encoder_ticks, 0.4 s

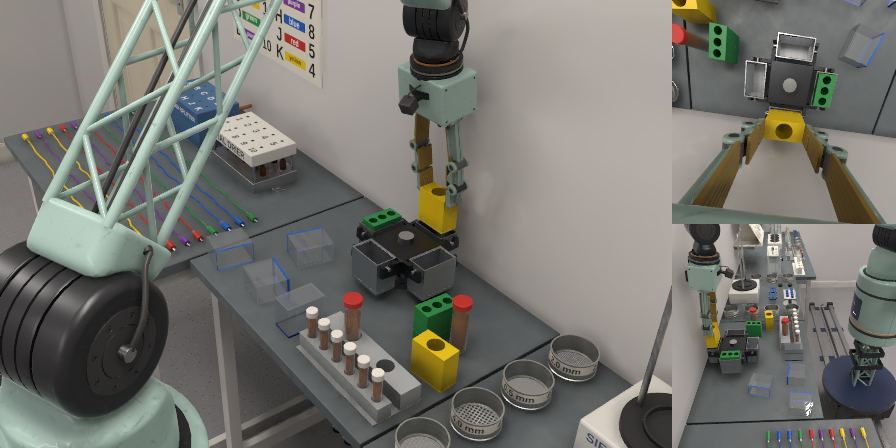R joints -23 42 101 -6 30 28, 793 311 184, 12 0 -99, -1 100 0, 68. Torso joints 156. Camera -90 -620 913, 48 69 -54, 82 -57 1
1782,2531,3201,1982,2387,2364,68,156

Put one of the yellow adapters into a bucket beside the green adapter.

1786,2549,3203,1997,2370,2348,60,155
